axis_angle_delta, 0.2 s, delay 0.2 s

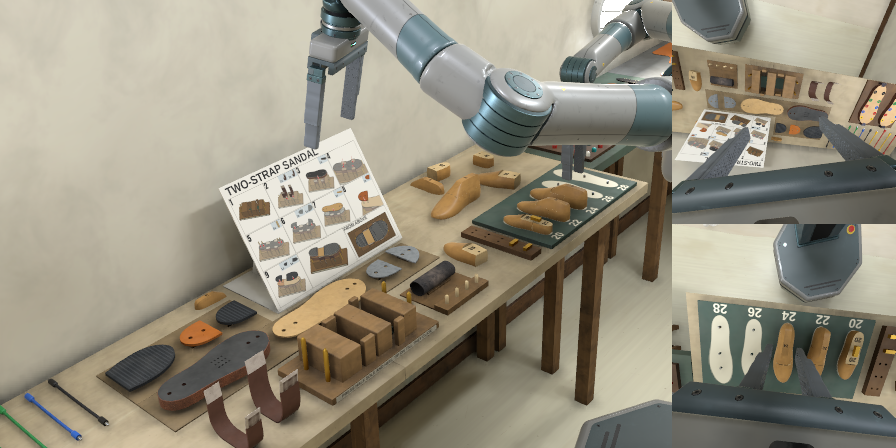R 371 -298 91, 0 0 -100, 34 94 0, 43. L 623 501 490, 20 0 -98, 0 100 0, 128. Base. Camera -21 1701 1001, 42 -78 -46, -89 -44 -8

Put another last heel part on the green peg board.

right position: 9.9 -6.8 0.1; rotation: 0.02 0.23 -0.97 1.0; gripper: 5.4
left position: 0.0 0.0 0.0
